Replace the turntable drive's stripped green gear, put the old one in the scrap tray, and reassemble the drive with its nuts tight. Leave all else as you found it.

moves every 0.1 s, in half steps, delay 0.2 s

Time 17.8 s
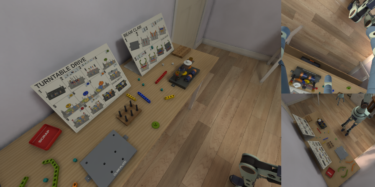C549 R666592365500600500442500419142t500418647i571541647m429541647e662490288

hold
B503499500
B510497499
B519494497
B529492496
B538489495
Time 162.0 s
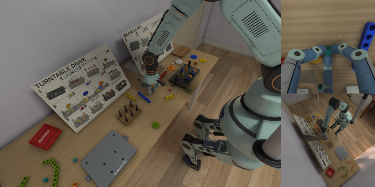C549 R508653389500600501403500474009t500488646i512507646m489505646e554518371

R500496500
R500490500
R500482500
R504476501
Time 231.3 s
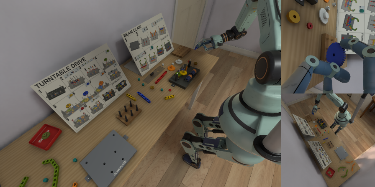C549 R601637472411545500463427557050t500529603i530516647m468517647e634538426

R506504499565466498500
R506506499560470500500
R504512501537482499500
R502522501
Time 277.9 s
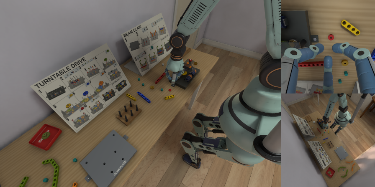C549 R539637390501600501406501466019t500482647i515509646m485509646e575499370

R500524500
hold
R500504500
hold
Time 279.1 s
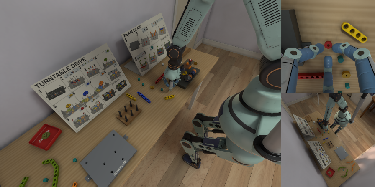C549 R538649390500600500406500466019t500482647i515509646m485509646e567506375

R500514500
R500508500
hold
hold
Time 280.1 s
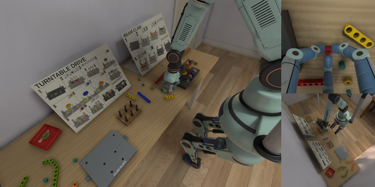C549 R538653390500600500406500466012t500487647i512507647m487508647e565509376

Rt500505497i493496496m507496496
hold
R500500500t500505498i494496497m506496497
Ri494497497m507496497
R500500500t500504498i493496496m508496496
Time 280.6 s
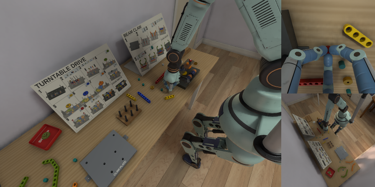C549 R538653390500600500406500466004t500491645i509505645m490505645e565508376

Rt500505497i491496495m509495495
R500500500t500506497i490495495m510495495
Rt500507497i489495494m511494494
Rt500508496i488494493m512494493
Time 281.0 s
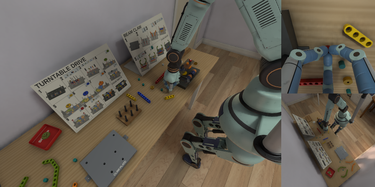C549 R538652390500600500406500466004t500491645i509504645m490505645e565508376

Ri487494492m513493492
R500498500t500509495i486493491m514493491
R500490500
R500480500
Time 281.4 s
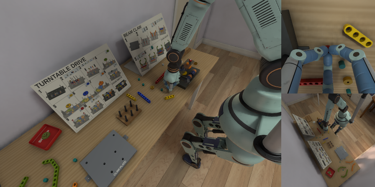C549 R538652390500600500406500466004t500491645i509504646m490505646e565508376

R500468500
R500448500
R500426502
R507414511
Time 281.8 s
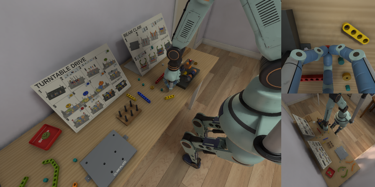C549 R538647390500600500406500466004t500491645i509504646m490505646e570503373

R519416526
R528432540
R533458552
R533480552
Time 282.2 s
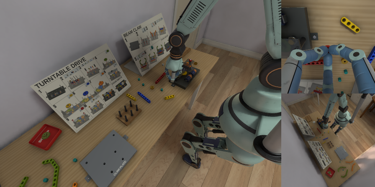C549 R541629394500600500406500466004t500491645i509504646m490505646e584494367

R529492544
R523498534
R515502521
R507502511
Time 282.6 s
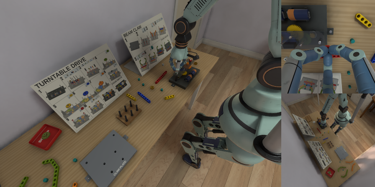C549 R547625404500600500406500466004t500491645i509504646m490505646e587493369

R503500505
hold
R500500500
hold
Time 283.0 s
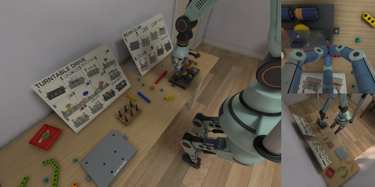C549 R549625407500600500406500466004t500491645i509504646m490505646e587493370

R500506498
R503516495
R503522495
R503520497
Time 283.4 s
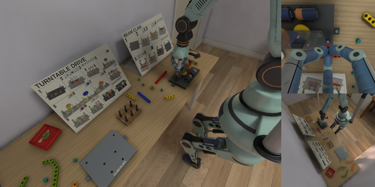C549 R549627406500600500406500466004t500491645i509504646m490505646e586494370

R502514500
R500508500
R500506500
R500506500
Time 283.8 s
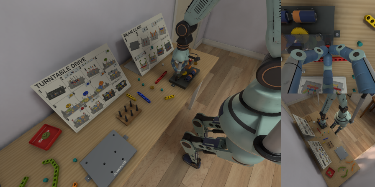C549 R549630406500600500406500466004t500491645i509504646m490505646e584495372

R500506500
R500506500
hold
hold
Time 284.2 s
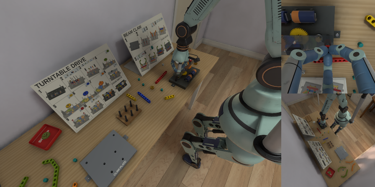C549 R550631406500600500406500466004t500491645i509504646m490505646e584496372

hold
R500506500
R500512500
R500512500
R500508500
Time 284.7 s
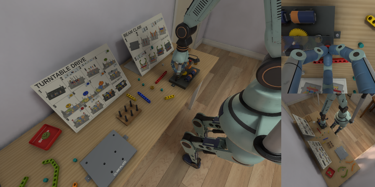C549 R550632406500600500406500466004t500491645i509504646m490505645e583496373

hold
hold
R500502500500502500500t500507495i488494492m512494492
R500502500500504500500t500498499i498499497m503499497
R500502500500502500500t500488501i509506500m492505500
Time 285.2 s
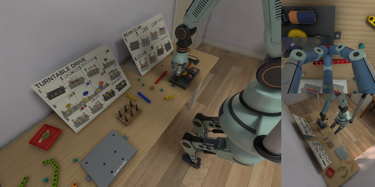C549 R550633406500600500406500466004t500491645i509504646m490505646e582497374

R500500500500498500500t500484502i512508501m488507501
R500500500500500500500t500486502i513508502m487508502
Rt500493501i507505502m493505502
R500496500t500498500i503502501m497502501
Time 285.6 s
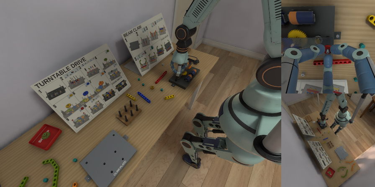C549 R550633406500600500406500467028t500477646i519511646m481511646e582497374

R500490500500498500500
R500484500
R494478499500496500500
R463470493500482500500
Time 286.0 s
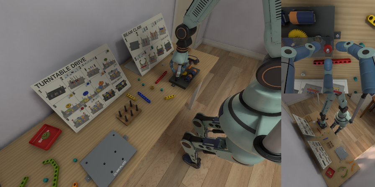C549 R550632406500600500406500467034t500475646i522513647m478513647e583496373

R428468483500468500500
R401480475498460500500
R388496472498456500500
R388512472500454500500
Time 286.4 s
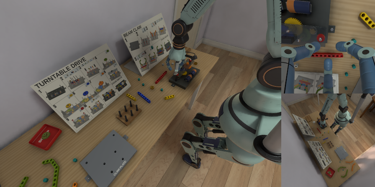C549 R539626403500600500412500452034t500475646i522513647m478513647e581496370

R399528475500456502500
R425550481499462502500
R454566489499468502500
R478566495500472502500
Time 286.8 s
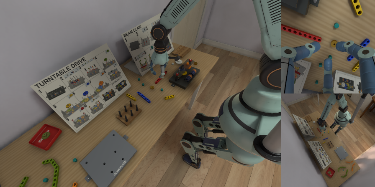C549 R516630398501600500433500426034t500475646i522513647m478513647e567505372

R493556498500478502500
R500538500500486502500
R502524501500492502500
R500512500500496500500
